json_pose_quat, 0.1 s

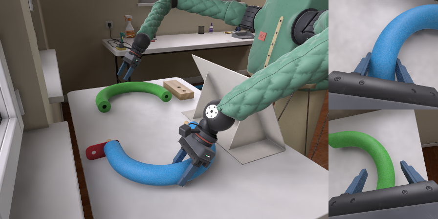R 854 -226 98, 56 13 -82, 23 -97 0, 84. L 804 525 25, 57 3 -82, 5 -100 0, 56. Base. Camera 1000 1052 497, -26 -87 -43, -96 28 0
{"right": {"position": [0.854, -0.226, 0.098], "rotation": [0.036, -0.947, -0.109, -0.299], "gripper": 0.084}, "left": {"position": [0.804, 0.525, 0.025], "rotation": [0.007, -0.955, -0.025, -0.297], "gripper": 0.056}, "base": [0.000, 0.000, 0.000]}

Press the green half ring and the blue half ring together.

{"right": {"position": [0.857, -0.224, 0.076]}, "left": {"position": [0.804, 0.525, 0.026], "rotation": [0.005, -0.955, -0.026, -0.296], "gripper": 0.047}}
